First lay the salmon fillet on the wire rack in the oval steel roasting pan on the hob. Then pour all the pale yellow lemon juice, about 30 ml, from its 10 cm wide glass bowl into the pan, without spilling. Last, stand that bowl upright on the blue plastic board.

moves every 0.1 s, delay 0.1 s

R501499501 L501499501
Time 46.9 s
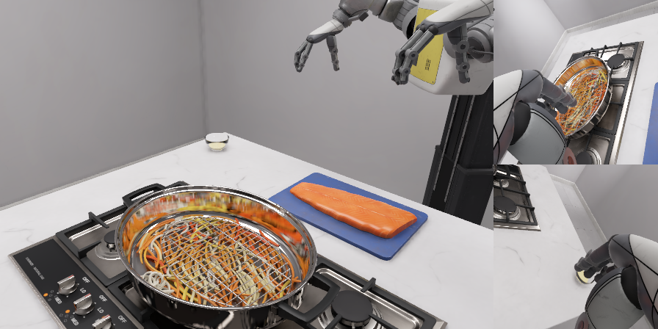C526 R560562554500600500400500498103t509490633i525612635m507613635r489613631e567496639 L590540427500600500600500502104t509510633i525388635m506387635r489387631e686540417

R501496501 L501496501
R502489501e500491499 L502488502e499490500
R502482502e500483499 L502481502e499482500
R502478502e499480499 L502477502e499478500
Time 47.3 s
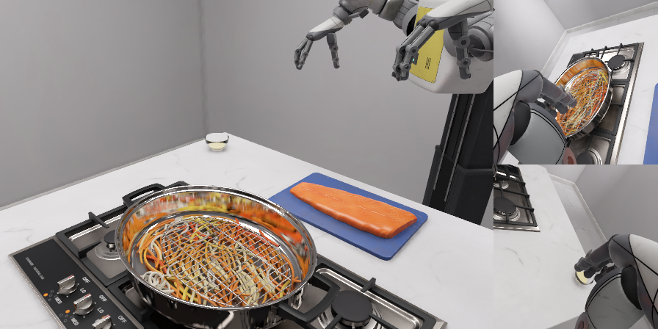C526 R560559554500600500400500498103t509490633i525612635m507613635r489613631e567495639 L590537427500600501600500502104t509510633i525388635m506387635r489387631e686539417

R502480502e499481499 L502480502e500479500
R501486501e499486498 L501486501e501484500
L501494501
hold
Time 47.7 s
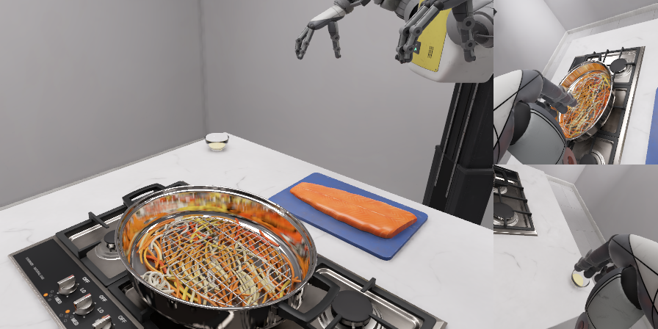C526 R561552555500600500400500498103t509490633i525612635m507613635r489613631e567486639 L590530427500600500600500502104t509510633i525388635m506387635r489387631e686530417

hold
hold
hold
Lt500501500i500499500
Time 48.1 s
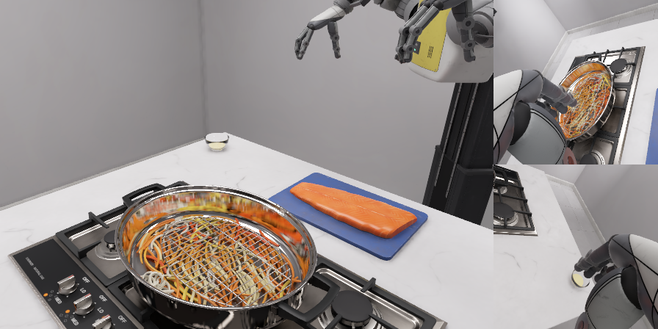C526 R560552554500600500400500498103t509490633i525612635m507613635r489613631e567486639 L590530427500600501600500502104t509510633i525388635m506387635r489387631e686530417

Lt499506498i500492497m500496498r500499499
Lt498516492i500481489m500486492r500491495
Lt497523486i500474481m500478485r500485490
Lt498523484i500480483m500479484r500477484
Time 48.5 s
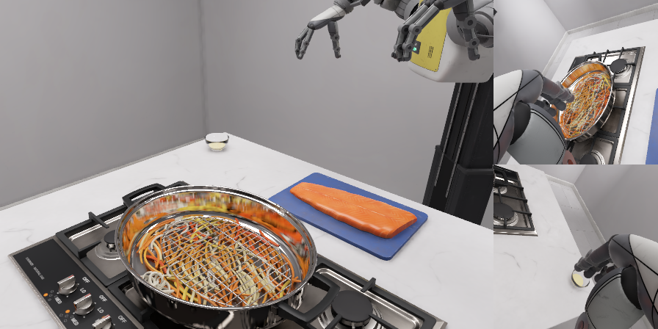C526 R560552554500600500400500498103t509490633i525612635m507613635r489613631e567486639 L590530427500600501600500502104t507520629i525375629m507379630r489382628e686530417

Lm500483485r500479483
Li500494493m500491491
Lm500495495r500493493
Lt500501499
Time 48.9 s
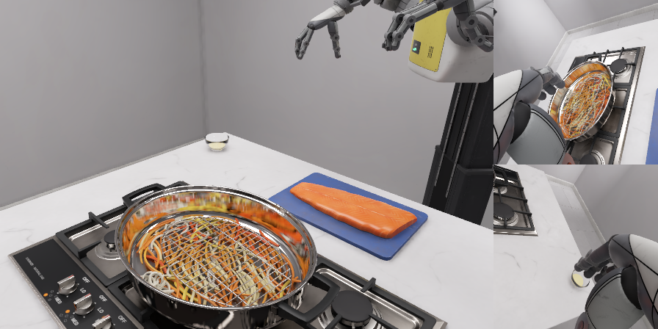C526 R560552554500600500400500498103t509490633i525612635m507613635r489613631e567486639 L590530427500600501600500502104t506539615i525359613m507358613r488358610e686530417

R501499503 L500503503500499500500
R501499505 L495512506500497500500
R501499509 L490523511500495500500
R500499515 L485533515499493500500
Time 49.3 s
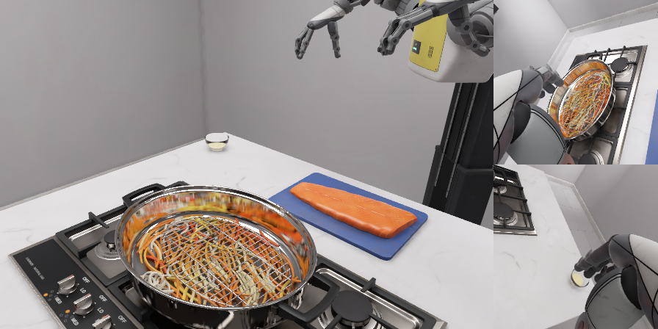C526 R560552555500600500400500498103t509490633i525612635m507613635r489613631e567486640 L588534428500600501600500505104t506539615i525357612m507357612r488357608e686531417

R499500521 L482540518499492501500
R499500526 L481543520500491501500
R499499530 L481544520500491501500
R499499533 L481543519499491501500
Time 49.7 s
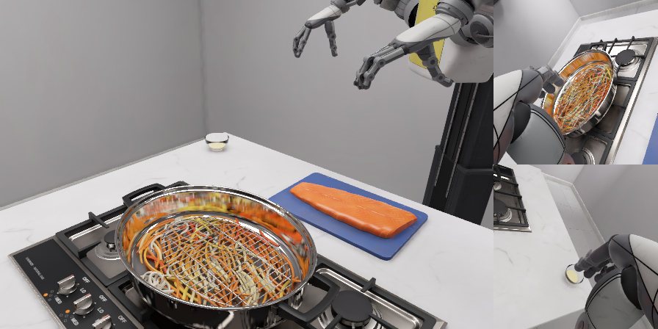C526 R560552565500600500400500498103t509490633i525612635m507613635r489613631e568486648 L580551435501600501598499518104t506539615i525357612m507357612r489357608e685531417

R499499535 L481543519499491501500
R498499537 L482544519500491501500
R497499539 L484544520500490501500
R498499541 L486545521500490501500
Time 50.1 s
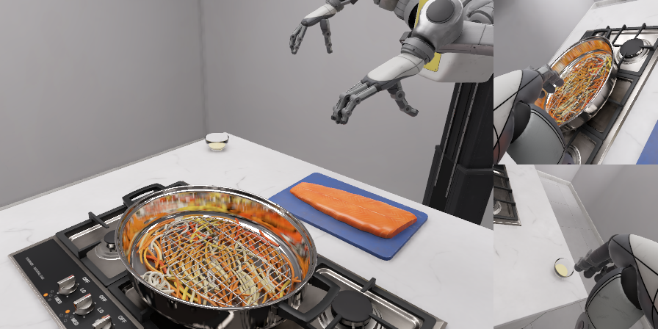C526 R558552580500600500400500498103t509490633i525612635m507613635r489613631e573487664 L571571443501600500595499531104t506539615i525357612m507357612r489357608e679528416

R498499541 L489545521500489502500
R498499540 L492545520500488502500
R498499539 L494546521500488501500
R499499537 L497547523500488500500
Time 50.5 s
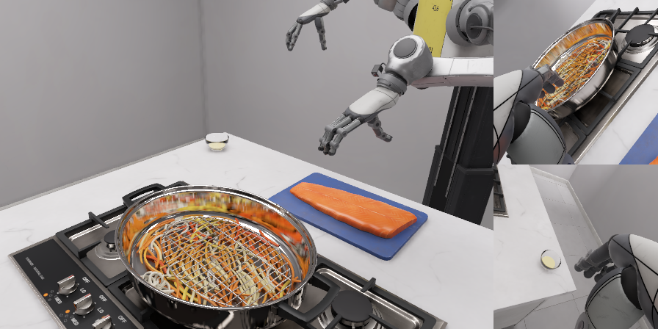C526 R557552597500600500400500498103t509490633i525612635m507613635r489613631e583488682 L566591452500600500588500547104t506539615i525357612m507357612r489357608e666531415

R499499535 L501546524500488500500
R499500532 L504545525500487501500
R499500529 L508545525500487501500
R499499525 L511543524500487500500
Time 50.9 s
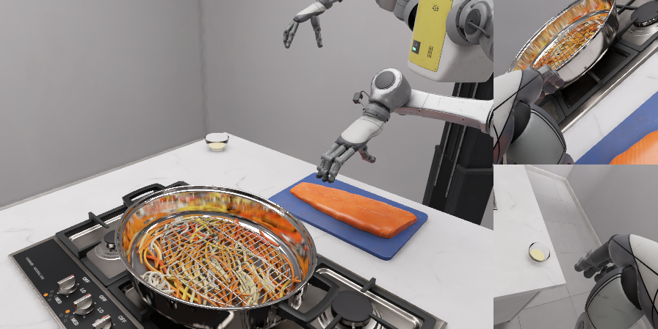C526 R556552611500600500400500498103t509490633i525612635m507613635r489613631e595490696 L566611462500600500577500563104t506539615i525357612m507357612r489357608e658558421

R500499519 L512539522500488500500
R500499512 L510531517500490500500
R500500507 L508521511499493500500
L505509505
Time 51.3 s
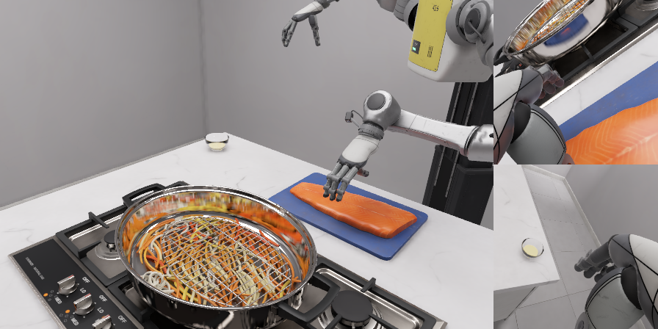C526 R555552618500600500400500498103t509490633i525612635m507613635r489613631e602490703 L571626470500600500566500575104t506539615i525357612m507357612r489357608e657577432

hold
hold
L501499500
hold
R502499501
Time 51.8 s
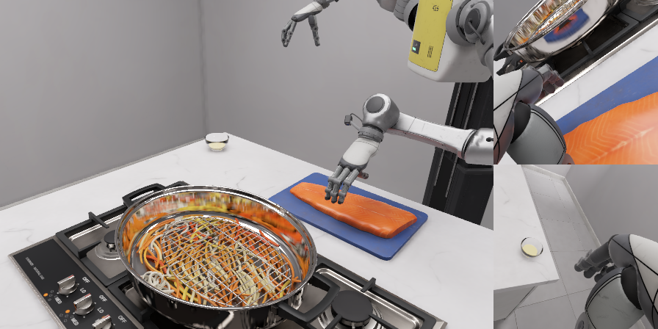C526 R555552618500600500400500498103t509490633i525612635m507613635r489613631e603491703 L571628471500600499565501576104t506539615i525357612m507357612r489357608e657580433

R503498501
L502498500
hold
hold
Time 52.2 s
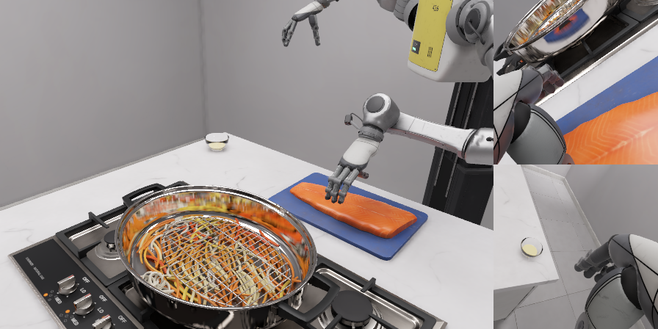C526 R556552619500600500400500498103t509490633i525612635m507613635r489613631e603490703 L572628471500600499565501576104t506539615i525357612m507357612r489357608e657580433

hold
L507510503501499500500e503501501
L514520505
L515528505
L512532504500499500500
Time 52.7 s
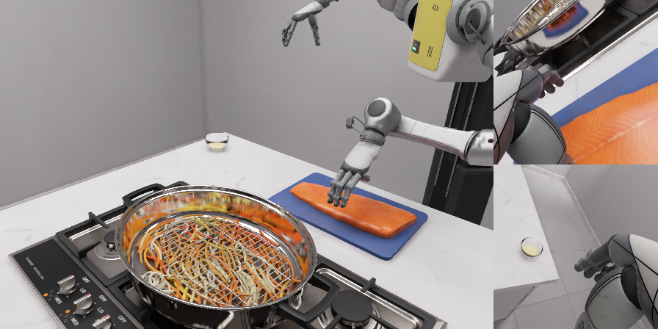C526 R555552619500600500400500498103t509490633i525612635m507613635r489613631e603490703 L574632472500600500564500577104t506539615i525357612m507357612r489357608e659580434

L508529503
L503520501500500500500
L501510500
L501503500
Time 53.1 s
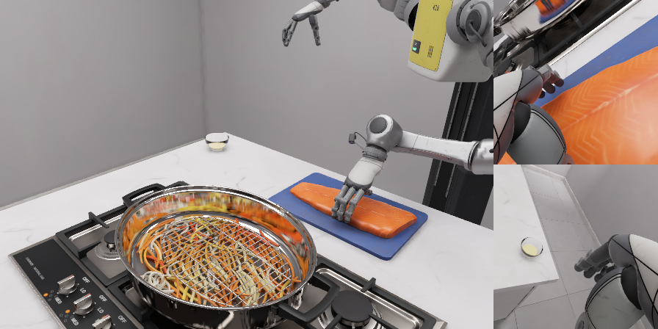C526 R556552619500600500400500498103t509490633i525612635m507613635r489613631e603490703 L577643473500600500564500577104t506539615i525357612m507357612r489357608e663585437

hold
hold
Lt500498501i500504504m500504504r500504504
Lt501494504i500507507m500507507r500508507
Lt501492507i500510509m500510509r500510509
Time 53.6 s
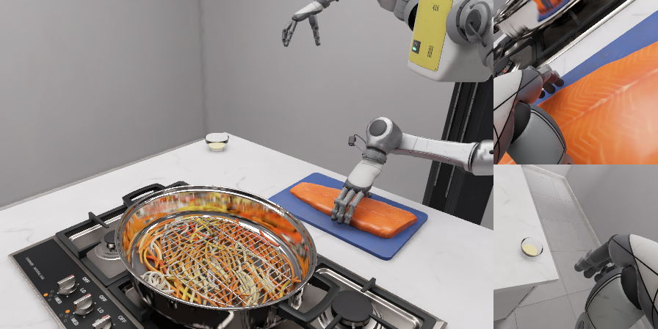C526 R556552619500600500400500498103t509490633i525612635m507613635r489613631e603490703 L577645473500600500564500577104t506539615i525358612m507358613r489357609e663585437

Lt501489509i500511509m500511509r500511509
Lt501488509i500511509m500511509r500511509
Li500511509m500512509r500512509
Lt500499502i500513509m500514509r500513509
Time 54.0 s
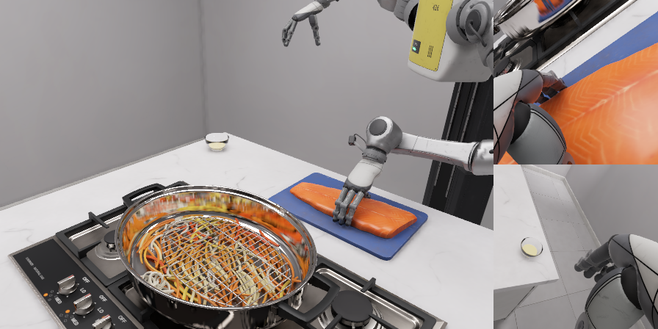C526 R556552619500600500400500498103t509490633i525612635m507613635r489613631e603490703 L577644473500600500564500577104t506532622i525369623m507368623r489369620e663585437

Lt500501499i500514509m500516509r500514508
Li500508504m500518508r500501499
Li500503500m500519507
Lm500520505
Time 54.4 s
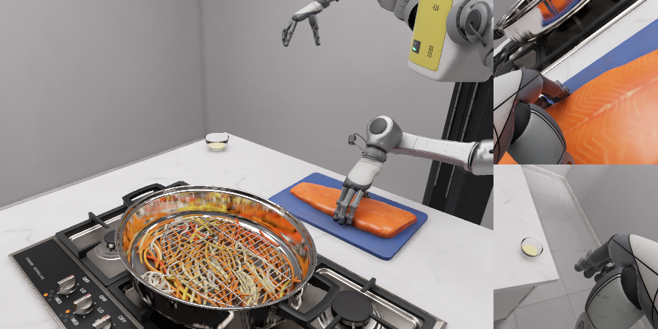C526 R556552619500600500400500498103t509490633i525612635m507613635r489613631e603490703 L576643472498600498564503577104t506533621i525376630m506373630r489377626e663585437

Lm500521505
hold
hold
Lm500520504
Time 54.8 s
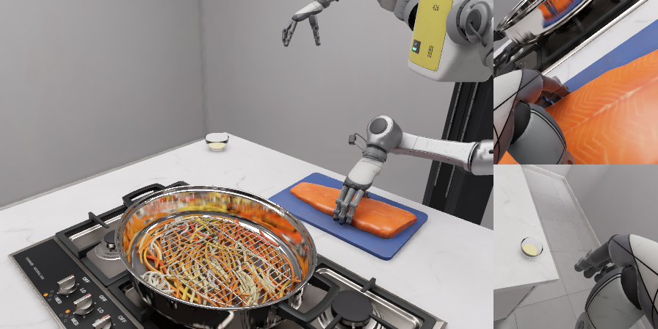C526 R556552619500600500400500498103t509490633i525612635m507613635r489613631e603490703 L577643472498600497564504577104t506533621i525376629m506374631r489374623e663585437

Lm500520504
hold
Lm500514504
Lt499489507i499508503m500510502r500501500
Lt499477511i499515505m500514502r500503501
Lt498467513i499521506m500519503r500504502
Lt498468511i499519505
Lt498470509i499517504m500518504
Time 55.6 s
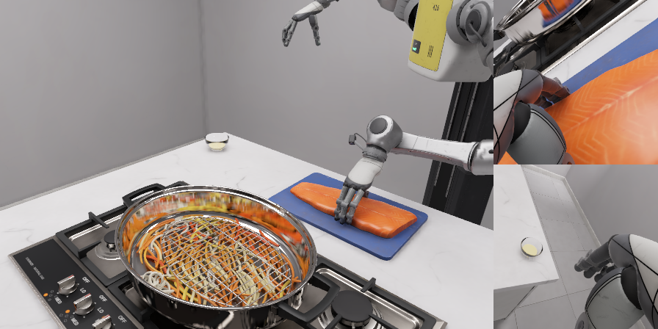C526 R556552619500600500400500498103t509490633i525612635m507613635r489613631e603490703 L577643472498600498564503577104t507524627i525383631m506377630r489375623e663585437

L502507501t498472508r500503501
L502507501t498474507
Lt498476506r500503501
L502506501t498476506
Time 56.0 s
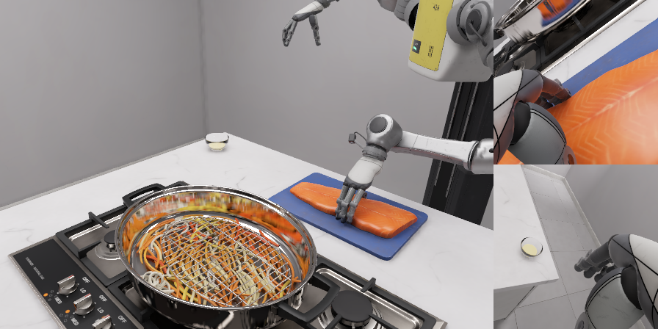C526 R556552619500600500400500498103t509490633i525612635m507613635r489613631e603490703 L577642472499600498564502577104t508517630i524387632m506380631r489376624e663585437

Lt498476506
L502505500t497477506i500513503
Lt497477506
L502504501t497477506e498498498
Lt499467504i499525505m500526503r500502501
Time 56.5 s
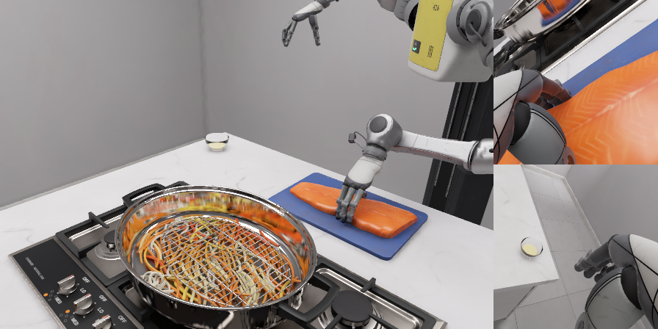C526 R556552619500600500400500498103t509490633i525612635m507613635r489613631e603490703 L577642472499600499564501577104t508516631i525389633m507382632r489377625e663585437

L502503501t501462503i499526505
L502503501t501463502
L502504501t500465502i499522502m499519501r500502501
L502504501t500467501
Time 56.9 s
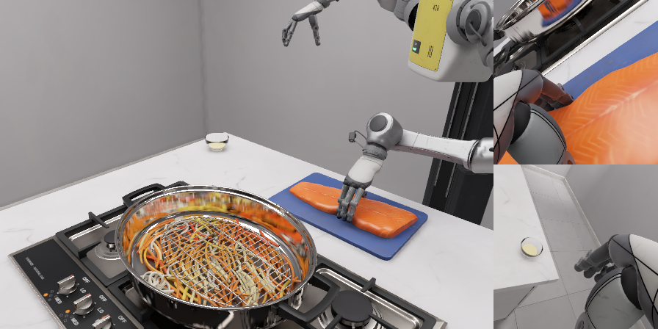C526 R556552619500600500400500498103t509490633i525612635m507613635r489613631e603490703 L577641472499600499564501577097t509507633i524395636m507391634r489379625e662584436

L502503501t500468501
Lt500464503i500524500m499522500r500501501
L502502501t500464502
Lt500464502r500502501
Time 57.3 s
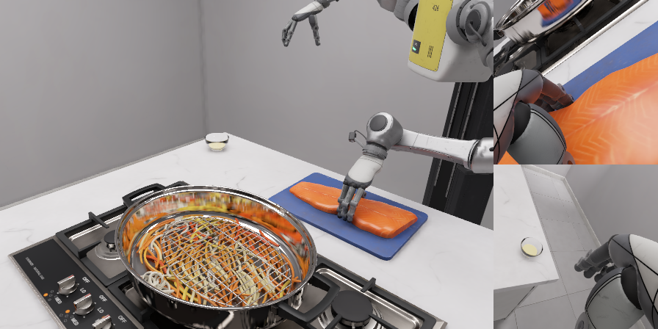C526 R556552619500600500400500498103t509490633i525612635m507613635r489613631e603490703 L577641472499600499564501577090t510503634i524399636m507395635r489380627e662584436

L502502501t500465502m499518499r500502501
L502501501t500466501
L502501501t500466501
Lt500467500i499519499m499514499r500501501
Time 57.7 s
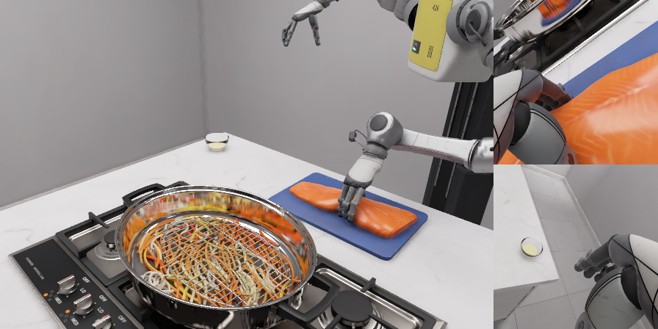C526 R556552619500600500400500498103t509490633i525612635m507613635r489613631e603490703 L577641472500600500564500577081t510499636i525403636m507402635r489382628e662584436

L501501501t500467500i499519499m499513499r500501501
Lt500468499m499513499r500502501
Lt501468498i499517499m499512499r500502501
L501501500t501468497i499517499m499512499r500502501
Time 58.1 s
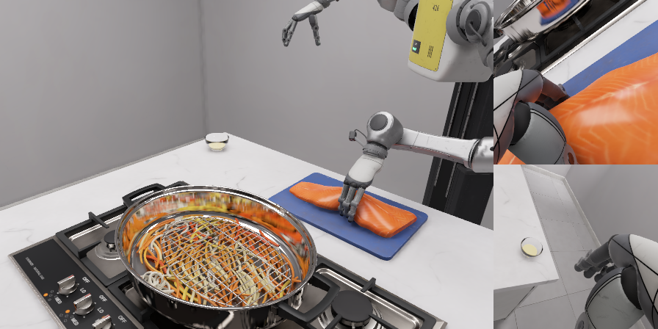C526 R556552619500600500400500498103t509490633i525612635m507613635r489613631e603490703 L577641473500600501564499577070t511495636i524409636m507408635r489384629e662583436

L501500500t501469496i499516498m499511498
Lt501470495i500516498m499511498r500502501
Lt501471494i500516498m500511498
Lt501471493i500517497m500513498r500502501
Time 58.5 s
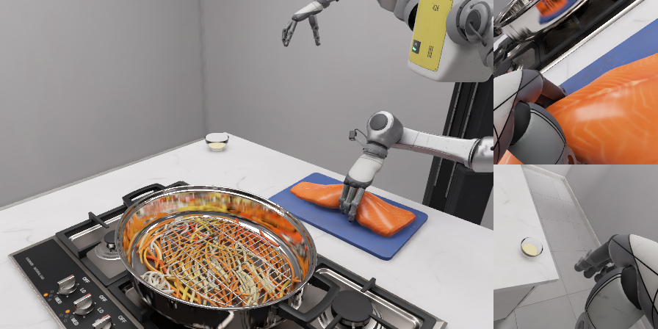C526 R556552619500600500400500498103t509490633i525612635m507613635r489613631e603490703 L577641473501600501564498577052t513484635i524417635m507415634r489386630e662583436

Lt502469492i499521496m499517498r500509502
Lt501479494i499518497m499516498r499507502
Lt500489498i500511499m499511499
Lt499496500i500506500m500508500
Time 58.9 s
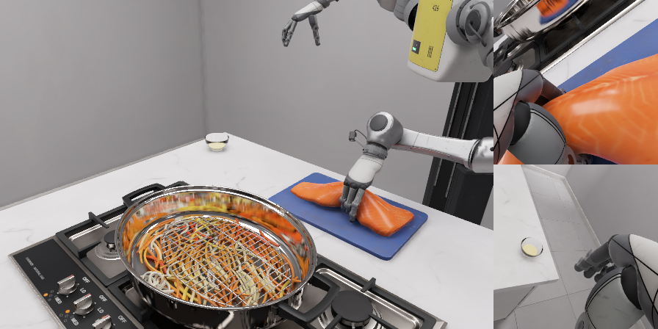C526 R555552618500600500400500498103t509490633i525612635m507613635r489613631e603490703 L577641473501600501564499577027t515471632i524428634m507427634r489394632e662583436

Lt499499500i501504500m500506500
Lt499500500i500503500r500499499
L501499501t499499500i500503500m499505500
Lt500497500i500503500m499504500
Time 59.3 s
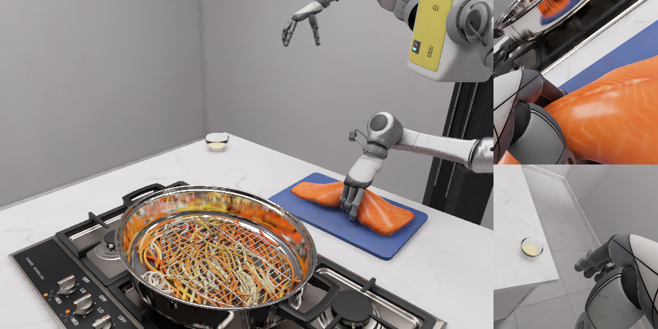C526 R556552618500600500400500498103t509490633i525612635m507613635r489613631e603490703 L577641472500600500564500577037t513481634i524427635m507428635r488393632e662583436

Lt500495500i500502500
Lt501493500r500501500
Lt501493500
L500496500
L498489499t501492500i501503500m500503500
